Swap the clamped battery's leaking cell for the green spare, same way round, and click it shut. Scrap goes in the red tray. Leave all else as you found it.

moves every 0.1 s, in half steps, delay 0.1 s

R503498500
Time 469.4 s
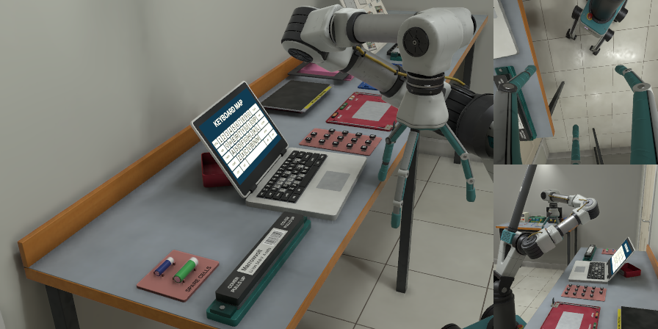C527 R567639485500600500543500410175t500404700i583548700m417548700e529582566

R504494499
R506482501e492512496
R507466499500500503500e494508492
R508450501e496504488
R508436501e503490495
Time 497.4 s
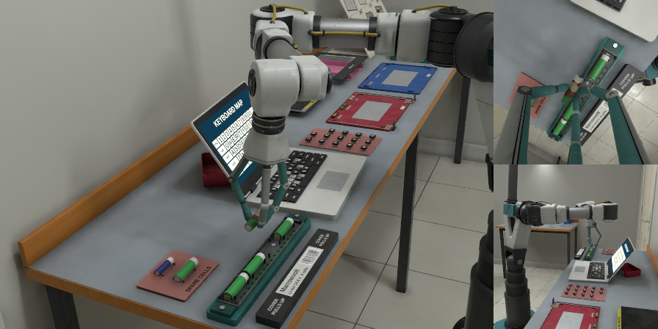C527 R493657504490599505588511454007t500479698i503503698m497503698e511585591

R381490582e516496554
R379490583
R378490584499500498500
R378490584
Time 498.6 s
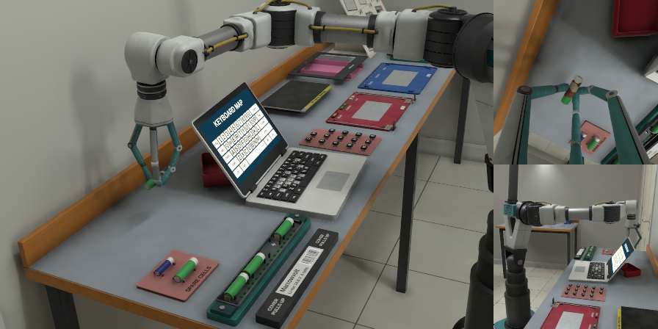C527 R440654548496600502588505453007t500479698i503503698m497503698e516585605

R494500644495506491500e532506564
R520500644494506489500
R544502639494506489500
R562502633494504489500
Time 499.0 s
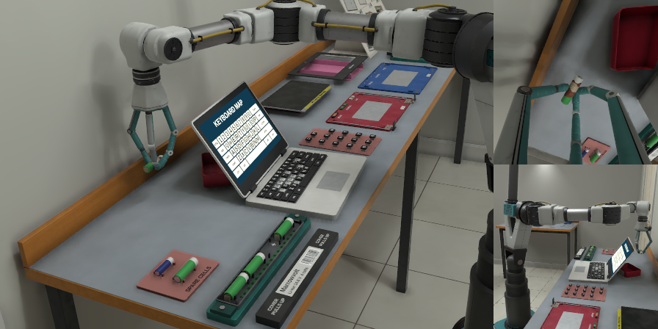C527 R441655571501600499587499451007t500479698i503503698m497503698e521585616

R577504629494504489500
R583506623496504488500
R581504615495504491500
R575504601495504491500
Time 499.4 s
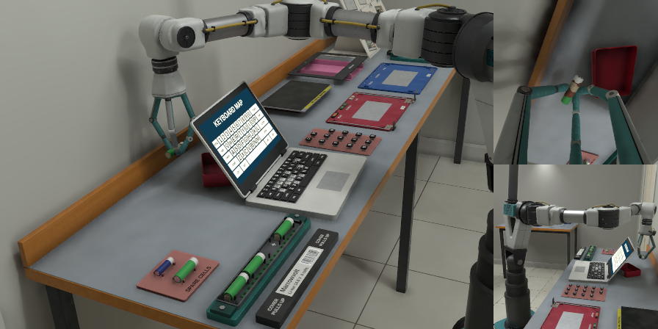C527 R452656590507600496586492449007t500479698i503503698m497503698e532587632

R560502580496504493500
R545500559
R527498533
R514498514500500497500
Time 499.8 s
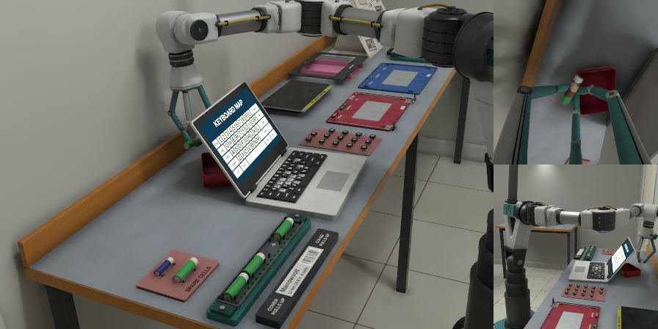C527 R460657601509599494584489447007t500479698i503503698m497503698e540588640

hold
hold
hold
R506500495500502497500
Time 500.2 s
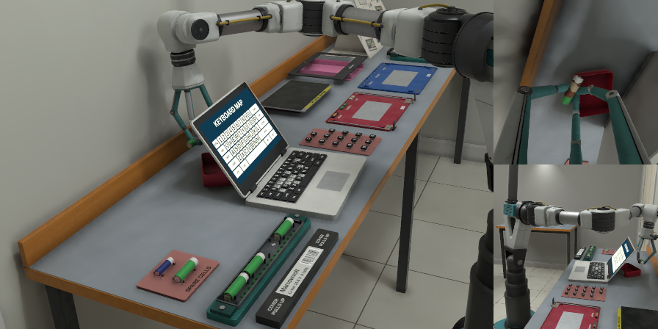C527 R461657602510599494584488448007t500479698i503503698m497503698e540588640

R512504493499504493500
R521512485499508486500
R529518482498510478500
R534522478497512474500e475500476
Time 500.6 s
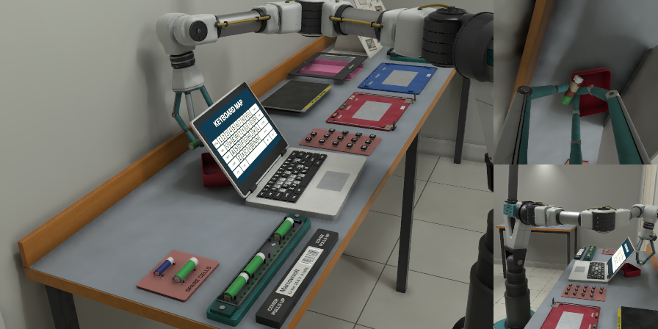C527 R464659601516598493582483445007t500479698i503503698m497503698e539588638

R535524477497514474500
R534522478497514474500
R533522481497514474500
R532522482498510476500
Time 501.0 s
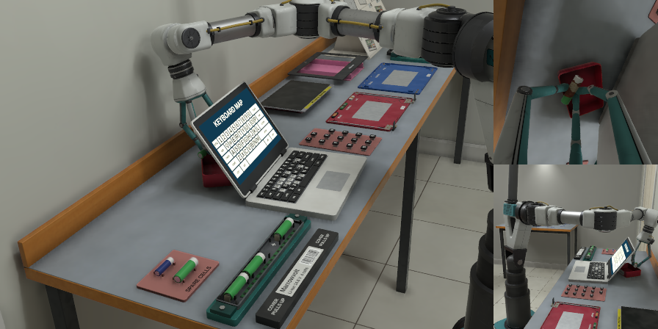C527 R469663597530595490574470440007t500479698i503503698m497503698e536588635

R532524482498508478500
R531524485499508483500
R530522486499508486500
R527520488498508488500
